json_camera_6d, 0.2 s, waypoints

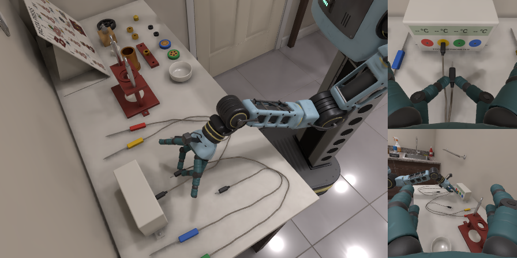R -65 -462 806, 10 86 -50, -98 1 -18, 112, tips 19 -66 131, 19 66 131, -19 66 131, -19 -66 131. L -42 112 737, -63 70 34, -51 -70 50, 112, tips 19 92 115, 19 -92 115, -19 -11 129, -19 11 129. Base. Camera 757, -5 -55 -83
{"right": {"position": [-0.065, -0.462, 0.806], "rotation": [0.154, -0.507, -0.848, -0.983, 0.006, -0.182], "gripper": 0.112, "thumb": [0.019, -0.066, 0.131], "index": [0.019, 0.066, 0.131], "middle": [-0.019, 0.066, 0.131], "ring": [-0.019, -0.066, 0.131]}, "left": {"position": [-0.042, 0.112, 0.737], "rotation": [-0.589, -0.145, -0.795, -0.506, -0.701, 0.502], "gripper": 0.112, "thumb": [0.019, 0.092, 0.115], "index": [0.019, -0.092, 0.115], "middle": [-0.019, -0.011, 0.129], "ring": [-0.019, 0.011, 0.129]}, "base": [0.000, 0.000, 0.000]}

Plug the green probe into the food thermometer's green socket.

{"right": {"position": [-0.064, -0.462, 0.806], "rotation": [0.156, -0.507, -0.848, -0.983, 0.006, -0.184], "gripper": 0.112, "thumb": [0.019, -0.066, 0.131], "index": [0.019, 0.066, 0.131], "middle": [-0.019, 0.066, 0.131], "ring": [-0.019, -0.066, 0.131]}, "left": {"position": [-0.085, 0.127, 0.747], "rotation": [-0.581, -0.158, -0.798, -0.498, -0.707, 0.502], "gripper": 0.112, "thumb": [0.019, 0.092, 0.115], "index": [0.019, -0.092, 0.116], "middle": [-0.019, 0.008, 0.119], "ring": [-0.019, -0.008, 0.119]}, "base": [0.000, 0.000, 0.000]}
